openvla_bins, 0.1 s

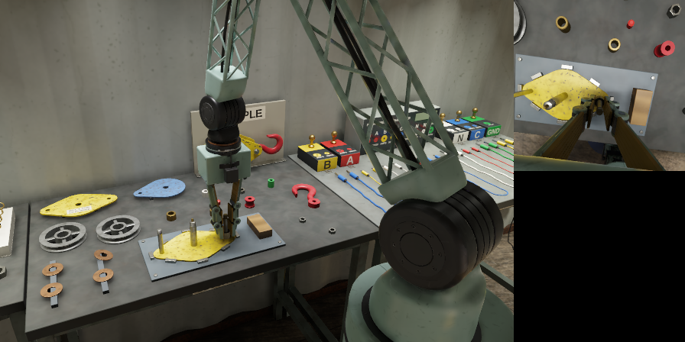R -86 157 1156, -1 90 44, 91 -18 38, 21. Camera 694, 1 -90 -44

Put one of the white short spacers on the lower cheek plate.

128 128 128 128 128 128 56
